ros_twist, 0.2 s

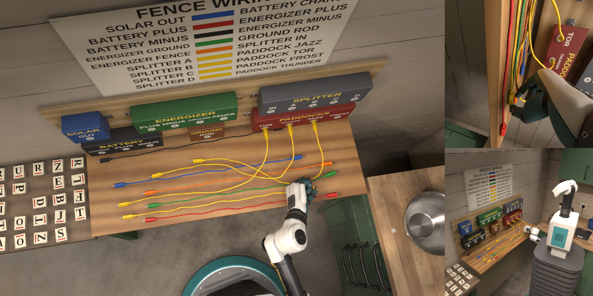R 371 -379 23, 11 -84 -53, 99 11 2, 8, tips 15 30 124, 16 63 126, 6 44 75, -10 40 66, -22 39 60. Base. Camera 265 -35 1293, 25 -10 -96, -36 -93 0

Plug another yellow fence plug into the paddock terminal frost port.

twist: {linear: {x: 0.000, y: 0.036, z: -0.021}, angular: {x: 0.00, y: 0.00, z: 0.00}}
gripper: {position: 0.008}
thumb: {thumb_x: 0.000, thumb_y: 0.000, thumb_z: 0.000}
index: {index_x: 0.000, index_y: 0.000, index_z: 0.000}
middle: {middle_x: 0.000, middle_y: 0.000, middle_z: 0.000}
ring: {ring_x: 0.000, ring_y: 0.000, ring_z: 0.000}
little: {little_x: 0.000, little_y: 0.000, little_z: 0.000}
cmd_vel: {linear: {x: 0.000, y: 0.000}, angular: {z: 0.00}}
